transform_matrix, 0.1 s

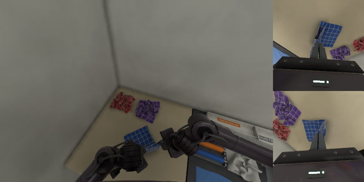R 318 -136 987, 29 16 -94, -87 -37 -33, 2. L 262 -7 988, 23 -11 -97, 83 54 14, 2. Base. Head 0 49. Camera 132 -2 1593, 66 0 -75, 0 -100 0
right matrix: 0.403 -0.868 0.291 0.318 -0.915 -0.371 0.160 -0.136 -0.031 -0.330 -0.943 0.987; gripper: 0.002
left matrix: -0.509 0.829 0.233 0.262 0.834 0.542 -0.107 -0.007 -0.215 0.140 -0.967 0.988; gripper: 0.002
base: 0.000 0.000 0.000
head: 0.001 0.849

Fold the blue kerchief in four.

right matrix: 0.403 -0.868 0.291 0.317 -0.915 -0.371 0.159 -0.136 -0.029 -0.330 -0.943 0.988; gripper: 0.003
left matrix: -0.508 0.829 0.233 0.262 0.834 0.541 -0.107 -0.006 -0.215 0.140 -0.967 0.987; gripper: 0.004
